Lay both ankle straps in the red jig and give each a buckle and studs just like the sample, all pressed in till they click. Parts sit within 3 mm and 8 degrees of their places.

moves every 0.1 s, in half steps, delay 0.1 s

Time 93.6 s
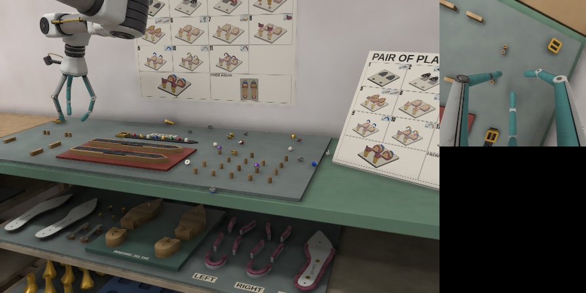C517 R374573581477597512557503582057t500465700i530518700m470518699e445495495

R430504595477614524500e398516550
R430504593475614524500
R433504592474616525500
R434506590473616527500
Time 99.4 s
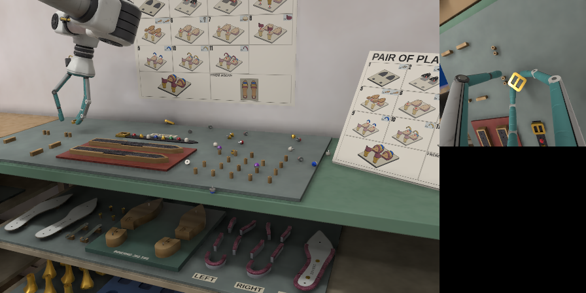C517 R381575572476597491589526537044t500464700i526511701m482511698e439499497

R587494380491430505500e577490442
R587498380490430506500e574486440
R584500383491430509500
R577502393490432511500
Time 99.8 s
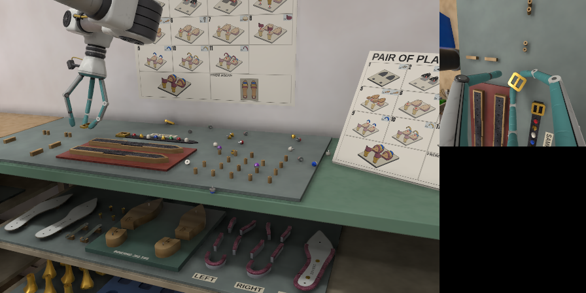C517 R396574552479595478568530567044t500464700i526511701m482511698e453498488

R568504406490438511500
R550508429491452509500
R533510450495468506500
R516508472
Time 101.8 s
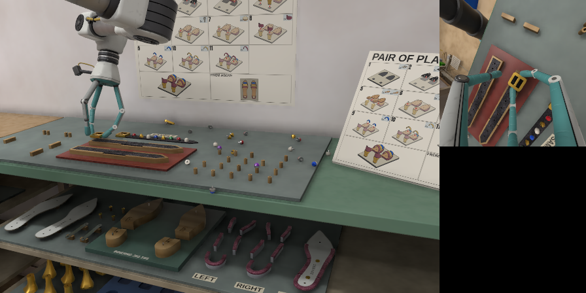C517 R409576535484593466537538585044t500464700i526511701m482511698e462497478

R504500487529494501500
R503498486531496500500
R501498489522496500500
R498498495513498500500
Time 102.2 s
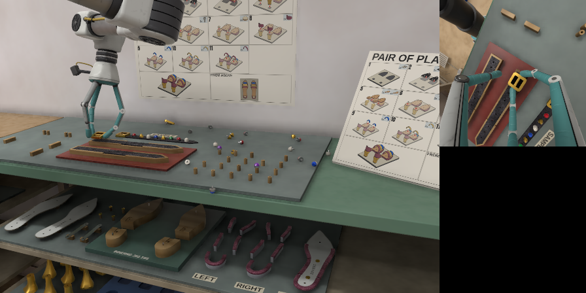C517 R410577534484596478535526590044t500464700i526511701m482511698e467498471

hold
R498498499502500501500
hold
hold
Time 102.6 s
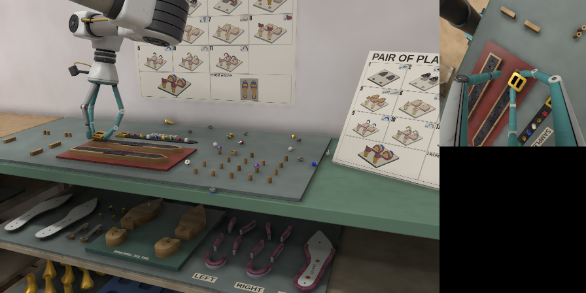C517 R410577534484597483534521592044t500464700i526511701m482511698e469498468

hold
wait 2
R500498500498500504500
R500500500496498509500
R501502503493498514500
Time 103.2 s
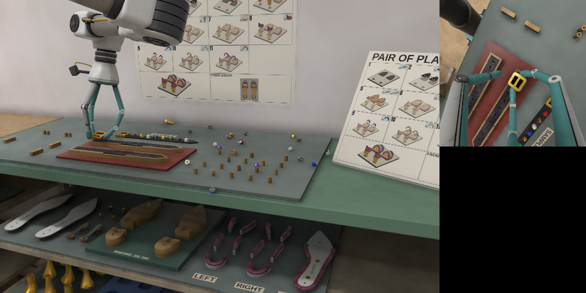C517 R410577534483597483534522592044t500464700i526511701m482511698e469498467

R502502501495498515500
R500500500497498512500
R498496499
hold
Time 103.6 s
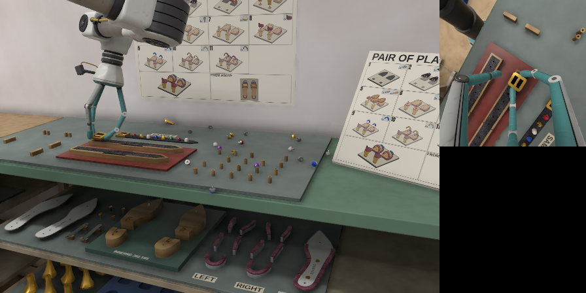C517 R410577534476595480531527591044t500464700i526511701m482511698e469498467

hold
hold
hold
Ri511506500m484509500
Ri516509500
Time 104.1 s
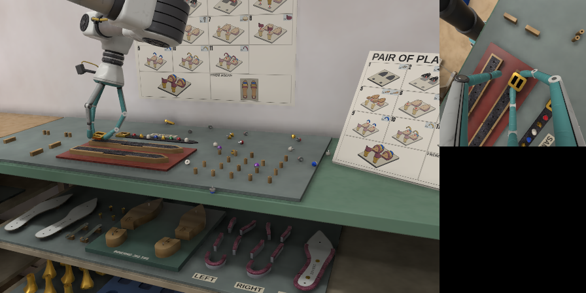C517 R410577534475595480530528591044t500464700i526511701m482511698e469498467

Ri518510499m484509499
Ri504503500m487507500
Ri494497500
Ri490495500m494503503
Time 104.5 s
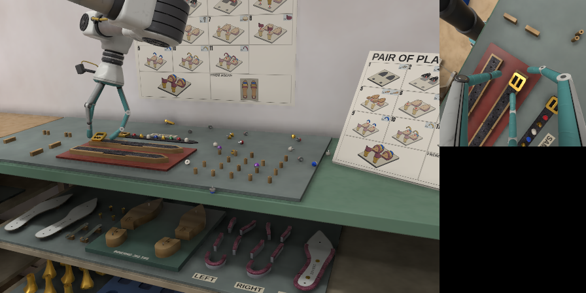C517 R410576534475595480530527591067t500464700i541520701m466519697e469498467

Rm500501504
Rm507498505
Ri498499500m511496504
Rm514495502
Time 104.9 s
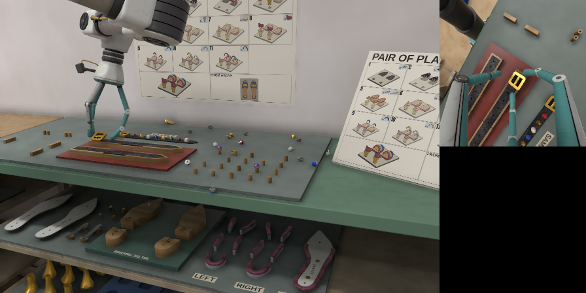C517 R410576534476595480531527591060t500464700i533515701m467518701e469498467

Ri499500500m512496499
Rm504501496
Rm491507496
Rm488505497
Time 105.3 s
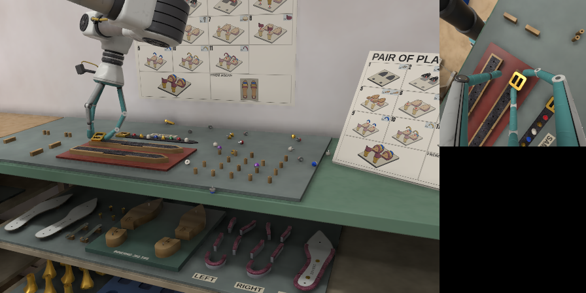C517 R410577534476595480531527591051t500464700i532515701m481514699e469498467

Ri500501500m491503500
R498486499i500502499m495500502
R498468499m495499504
R503446508
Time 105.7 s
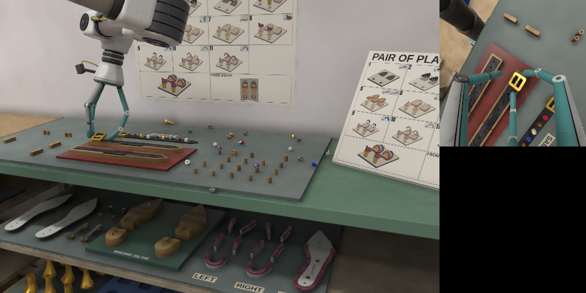C517 R410576534475595480530528591059t500464700i531516700m469518699e469498467

R510430520m501499501e506464516
R511438523m503500499
R507460517498500499500i499501500
hold
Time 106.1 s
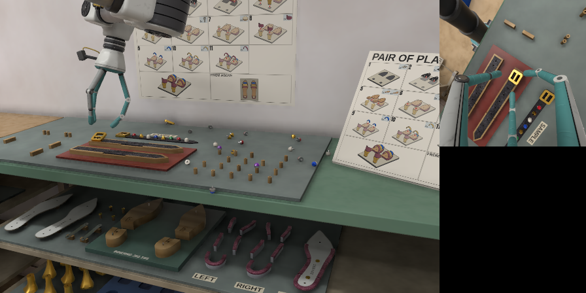C517 R412567537475595480530527591059t500464700i531517700m468517700e470494469

hold
hold
hold
Ri485491500
Ri476486494
